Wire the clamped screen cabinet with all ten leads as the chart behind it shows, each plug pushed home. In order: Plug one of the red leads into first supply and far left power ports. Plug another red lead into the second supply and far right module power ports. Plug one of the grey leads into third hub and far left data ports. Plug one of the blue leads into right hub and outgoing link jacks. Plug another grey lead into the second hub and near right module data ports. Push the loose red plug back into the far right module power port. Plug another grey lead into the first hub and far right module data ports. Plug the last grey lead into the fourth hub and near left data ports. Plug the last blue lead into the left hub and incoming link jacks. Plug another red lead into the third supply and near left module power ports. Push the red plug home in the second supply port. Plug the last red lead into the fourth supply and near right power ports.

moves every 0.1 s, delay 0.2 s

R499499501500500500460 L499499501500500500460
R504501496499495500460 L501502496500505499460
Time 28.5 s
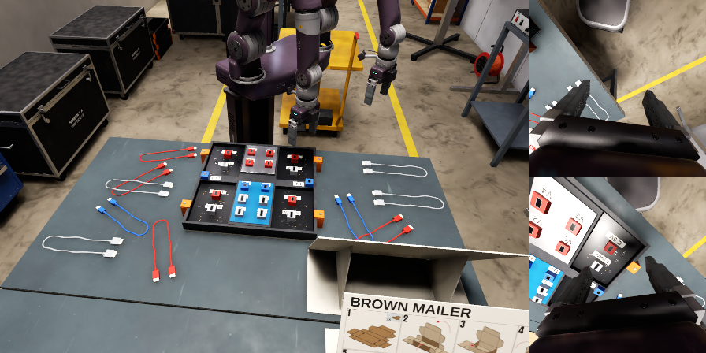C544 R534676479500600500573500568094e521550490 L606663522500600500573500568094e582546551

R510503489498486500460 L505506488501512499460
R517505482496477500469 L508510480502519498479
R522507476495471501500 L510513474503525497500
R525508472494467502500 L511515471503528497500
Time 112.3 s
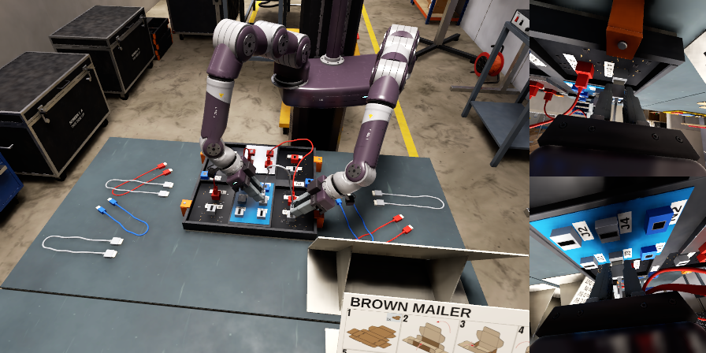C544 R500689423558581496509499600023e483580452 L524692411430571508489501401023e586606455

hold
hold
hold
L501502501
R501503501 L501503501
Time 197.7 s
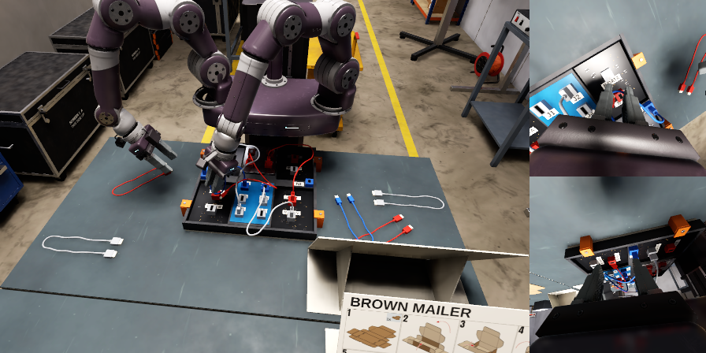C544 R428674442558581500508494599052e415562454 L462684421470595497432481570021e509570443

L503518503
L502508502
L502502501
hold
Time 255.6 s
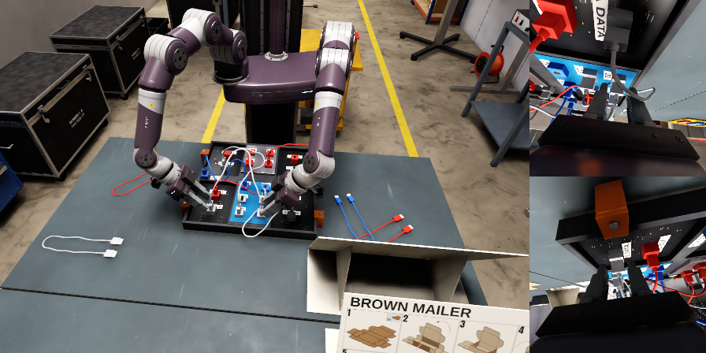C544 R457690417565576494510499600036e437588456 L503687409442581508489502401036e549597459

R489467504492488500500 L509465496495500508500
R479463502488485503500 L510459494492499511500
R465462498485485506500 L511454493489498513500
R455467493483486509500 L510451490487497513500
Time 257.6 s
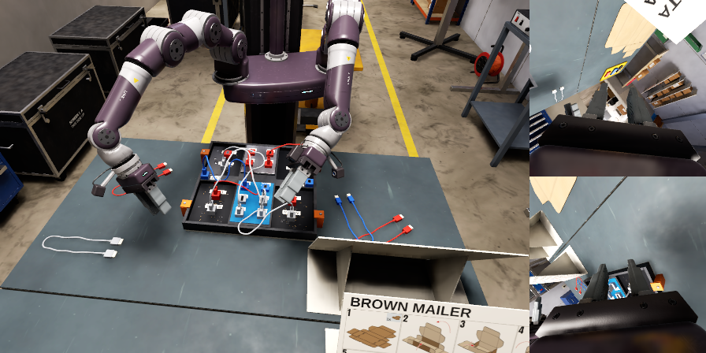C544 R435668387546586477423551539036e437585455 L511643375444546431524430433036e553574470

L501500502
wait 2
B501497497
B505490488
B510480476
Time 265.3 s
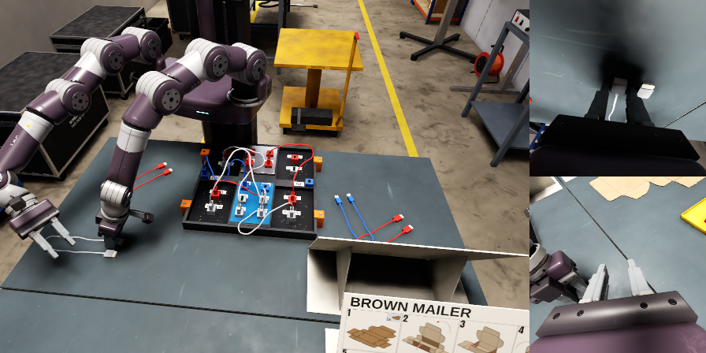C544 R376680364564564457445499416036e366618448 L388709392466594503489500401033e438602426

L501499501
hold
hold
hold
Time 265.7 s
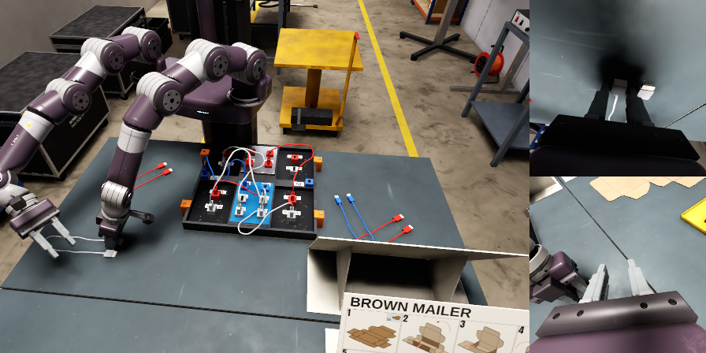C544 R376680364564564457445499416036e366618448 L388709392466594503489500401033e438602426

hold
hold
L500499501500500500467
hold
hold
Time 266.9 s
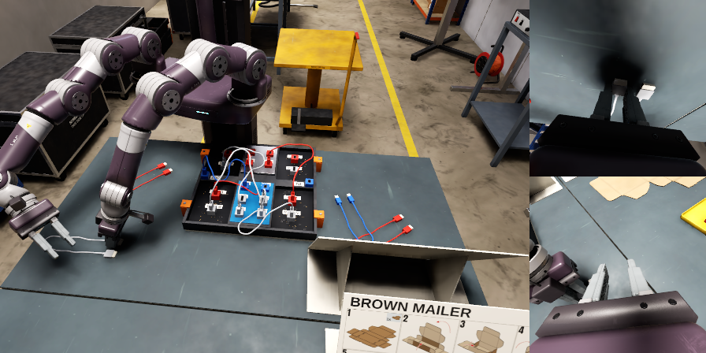C544 R376680364564564457445499416036e366618448 L388709392466594503489500401023e438602426

R506507508500498499500 L499488515501500501500
R510516514500496498500 L497494529502500501500
R515526521499494498500 L496496544502500500500
R517530525499493497500 L496495553502500500500
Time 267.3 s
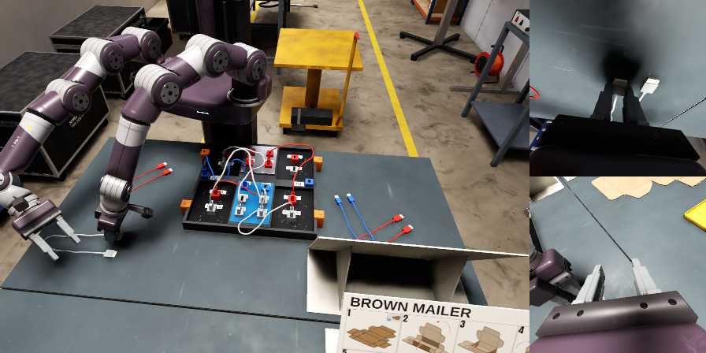C544 R378684367566563459448500415050e367619449 L387705398465594504490501401023e437597429

R519532527499493496500 L498493557501500499500
R519531528499493496500 L501493555
R515523522499495498500 L502494543500501499500
R510515515499497499500 L503496529500501499500
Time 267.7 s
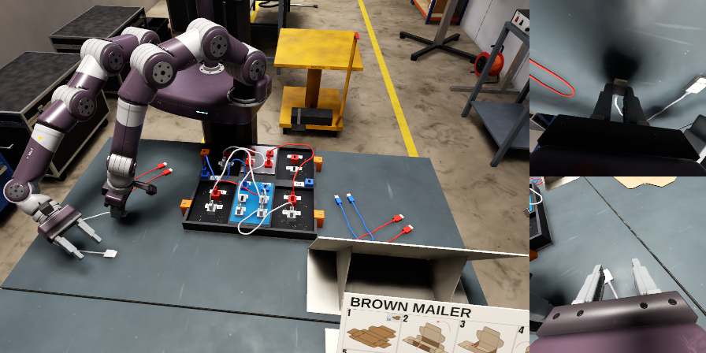C544 R386697378573559465457500410050e368625451 L386703421467594504490501400023e434588441

R506507508 L502498515
hold
R501499500500500500500
hold
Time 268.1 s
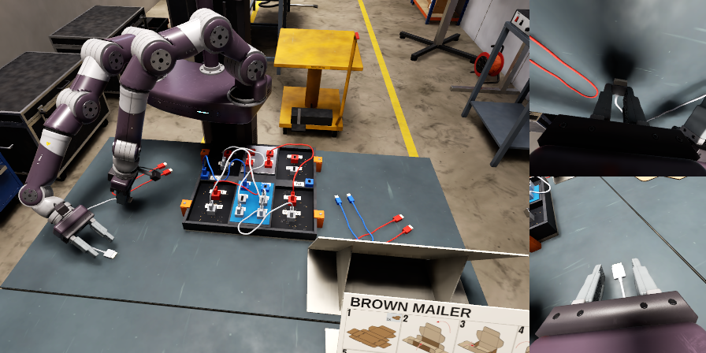C544 R388701382574558466459500409050e368627452 L387702428468594505490501401023e433586446

R501498501
hold
hold
hold
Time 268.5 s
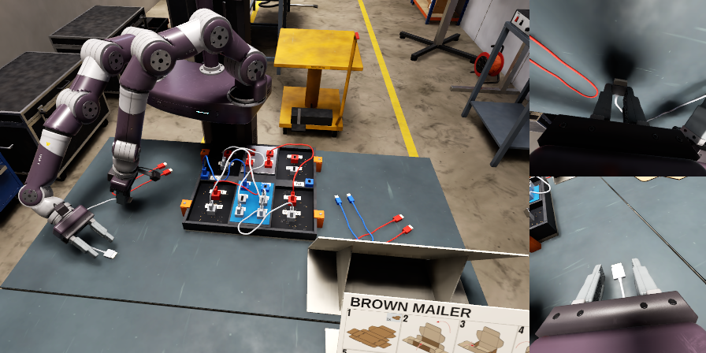C544 R388701382575558466459500409050e368627452 L387702428468594505490501401023e433586446

hold
hold
hold
R501499500
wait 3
R502500501500498500500
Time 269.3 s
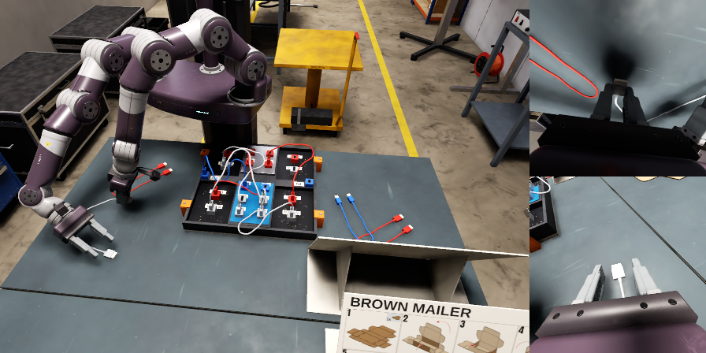C544 R388701381575558466459500409050e368627452 L387702428468594505490501401023e433586446

R504501501500496500500
R505503501500494500500
R505503500500493500500
R504504501499494500500
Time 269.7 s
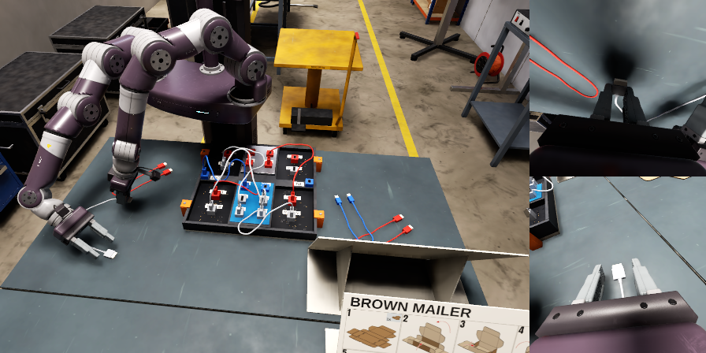C544 R389702381576558471464500407050e368631451 L387702428468594505490501401023e433586446

R503504501
R502504502e501505500
R501504501
R501504501
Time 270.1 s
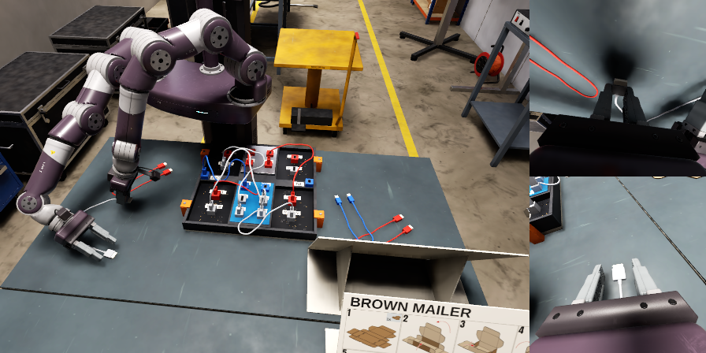C544 R390704381578557474469500405050e369637451 L387702428468594505490501401023e433586446

R501503501
R501502501
R501503501
R501503501
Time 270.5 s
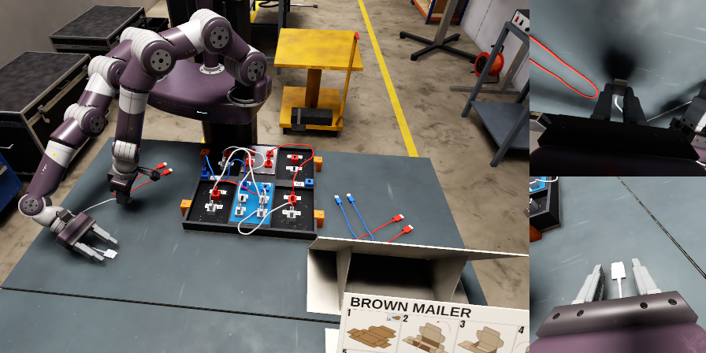C544 R390706381578557474469500405050e369639451 L387702428468594505490501401023e433586446

R501499501
hold
hold
hold
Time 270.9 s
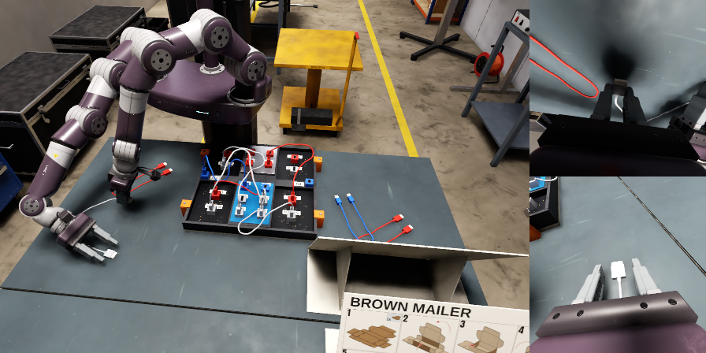C544 R390707381578557474469500405050e369640452 L387702428468594505490501401023e433586446

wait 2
R501498501500500500460
R501498501500500500460
R501499501500500500460e500496499
R501499501500500501490e500495499
R501499501500500501490e501498500
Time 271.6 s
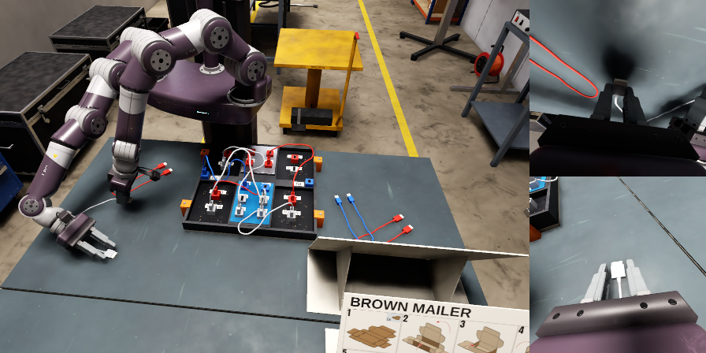C544 R390707381578557474469500405023e369640451 L387702428468594505490501401023e433586446

R501499501500500500490
hold
hold
hold
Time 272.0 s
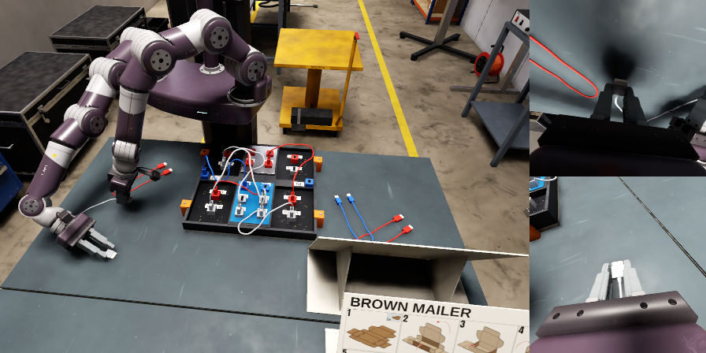C544 R390707381578557475469500405023e369640451 L387702428468594505490501401023e433586446

hold
R501491502
R501482501499501499500 L500497500500501501500
R499471498497503494500 L497485498499505502500
R496462494494505488500 L492470495498510504500
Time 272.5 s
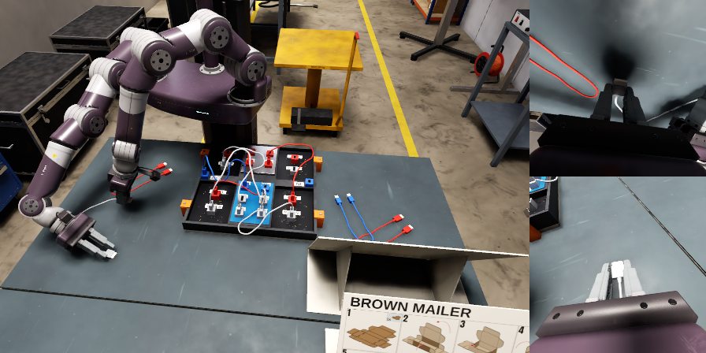C544 R390704381578557474468500405023e368634450 L386702428467594505489501401023e434586446

R491449490490508482500 L489457492497515507500
R487440488487511478500 L487449491497518508500
R483438488485514477500 L489446491496520507500
R479440489484517477500 L494448491494521506500
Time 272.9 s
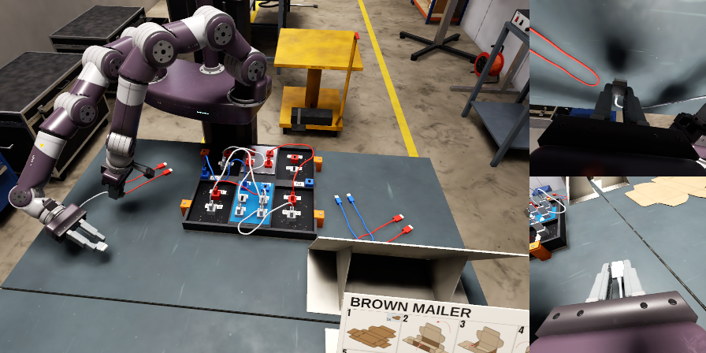C544 R387687377584537460459497409023e364626452 L382688425461592508473497404023e438576446

R477452491486521478500 L501460494494521504500
R475466494489524479500 L507474498495522502500
R471480498493527481500 L513487501497522500500
R469490500496530485500 L516495502497522498500
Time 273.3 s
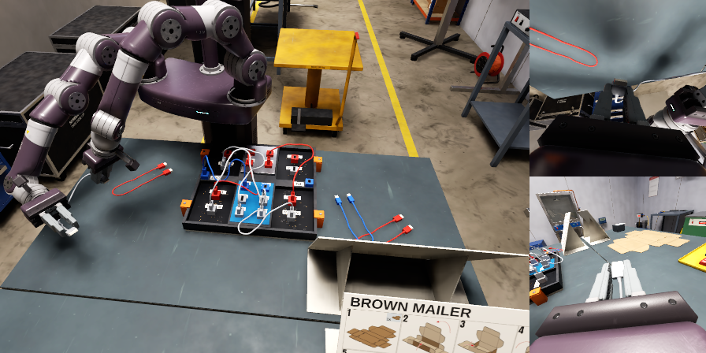C544 R377665372575501434434497425023e361619457 L380669422458590513446486417023e443567447

R468496502499532489500e506481506 L517499502497522497500e501502497
R467498505502533492500 L516500501496521497500
R467499508505533495500 L515501500496520498500
R468501511507533496500 L514502499496520498500
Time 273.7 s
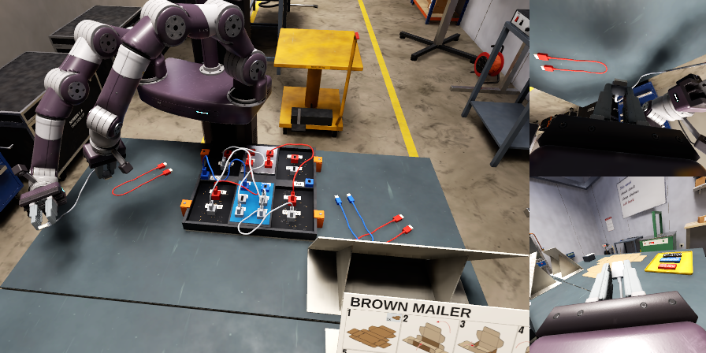C544 R363661372538486409409510460023e363611460 L386667422466591522422485440023e445567445

R470509518511532495500 L513506498497519498500
R474520526514531493500 L514512499498517497500
R480532535516529491500 L515520501498516496500
R486540542517526490500 L516525503499514496500
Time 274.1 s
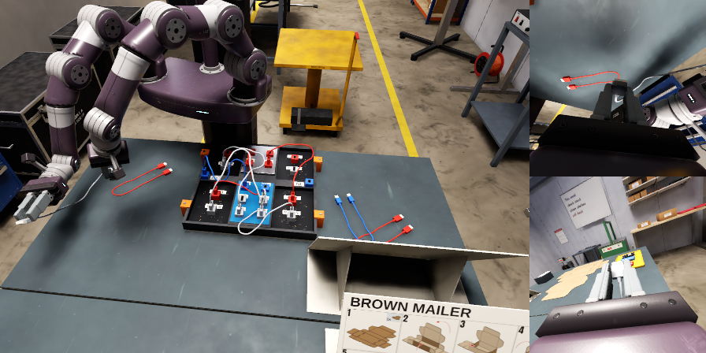C544 R350664379492497400402518508023e369601462 L392669422476593526407485466023e444570443

R490543548518524490500 L516527505500511496500
R494543551518523491500 L517528505501510496500
R497540553517522492500 L517528506501510496500
R497537556517521494500 L518529506501509496500
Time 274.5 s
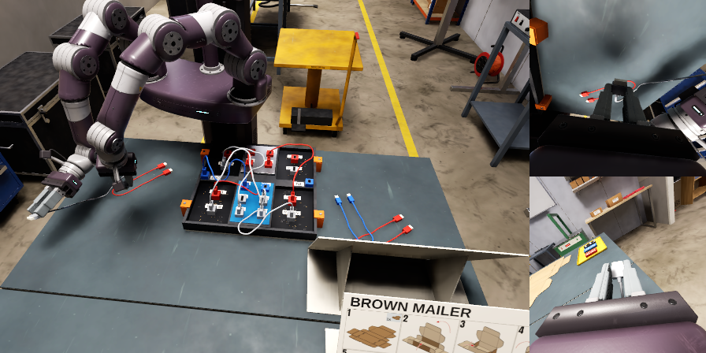C544 R343680397458525413415524547023e375599463 L398680423487595530402491485023e441577440

R498533559517521495500 L518530507501509496500
R499529558517521496500 L518530507501510497500
R500522552515518497500 L516525506501509497500
R502515541511514499500 L513520502501506498500
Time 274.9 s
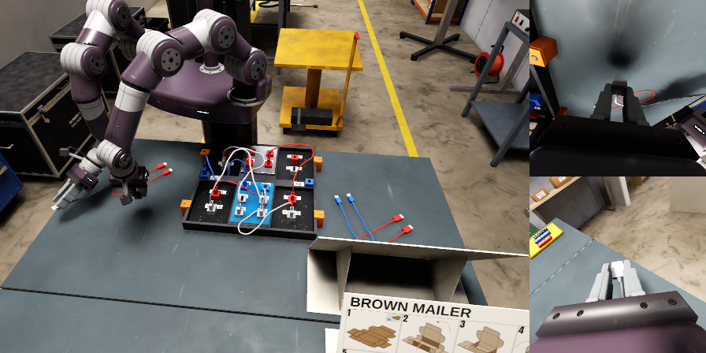C544 R342695421439548437436515575023e380599462 L406693426497594533400497499023e439586437

R502507523506508500500 L507520490500504499500
R501502509 L501521478
R500500501501501500500 L499517476
L499512481
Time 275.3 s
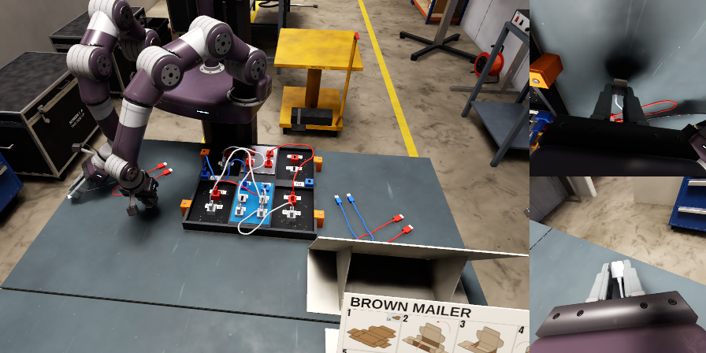C544 R342701435430556455449505586023e383599461 L410703424503594535400500508023e438596433

L500507488
L500504494499499500527
hold
hold
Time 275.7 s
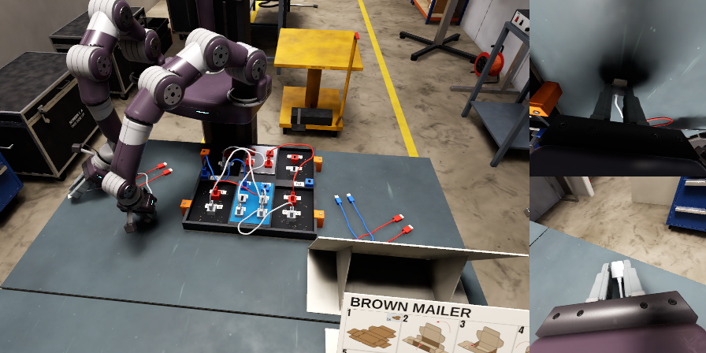C544 R342701435430556456449505586023e383599461 L409708416503594534400500508023e439602430

hold
hold
L501495501
R501499501 L501492501499500501500
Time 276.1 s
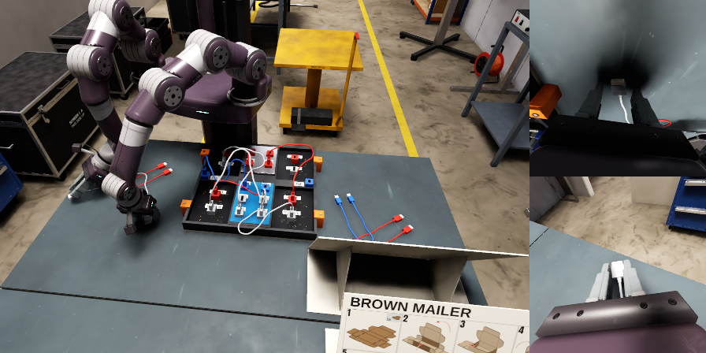C544 R342701435430556456449505586023e383599461 L409709416503594534400500507050e439602430

R501499502498502498500 L501493500494500501500
R501500503495504496500 L501496501487500501500
R501501504494505496500 L501497501480500501500
R501501504495505496500 L501496500476500501500
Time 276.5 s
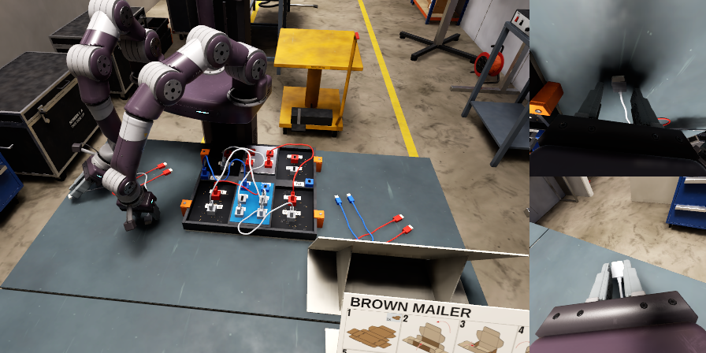C544 R342701435431557456452509587023e383599461 L409707416501597525400500507050e439596433

R501501504497503497500 L501495499478500501500
L501495500481500501500
R500500502500501500500 L500495500485500501500
R500500502 L500496500488500501500
